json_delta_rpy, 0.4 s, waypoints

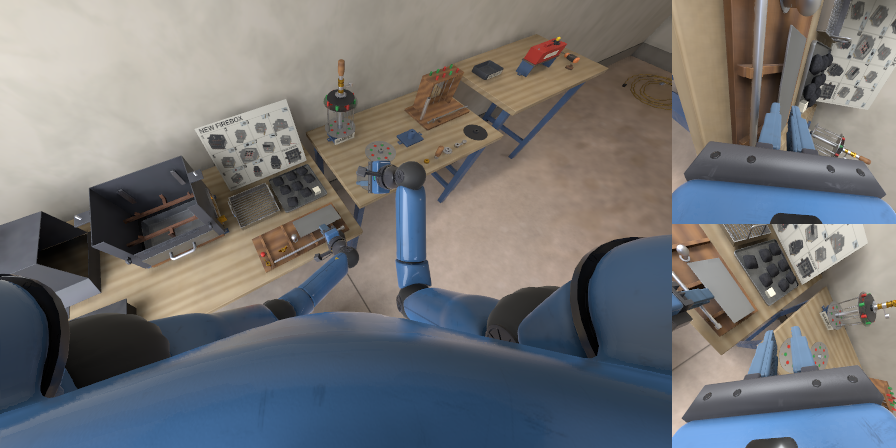R 591 -121 309, 59 42 -69, 77 -2 64, 23. L 534 22 56, 78 38 -50, 46 22 86, 14. Base. Camera 95 -4 905, 48 -3 -88, -6 -100 0

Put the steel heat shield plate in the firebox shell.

{"right": {"position": {"x": 0.3, "y": 0.0, "z": -0.2}}, "left": {"position": {"x": 13.6, "y": 7.6, "z": -16.5}, "rotation": {"roll": -0.1, "pitch": 0.2, "yaw": 0.0}}, "base": {"forward": -0.2, "left": 0.3, "turn_left": 0.0}}
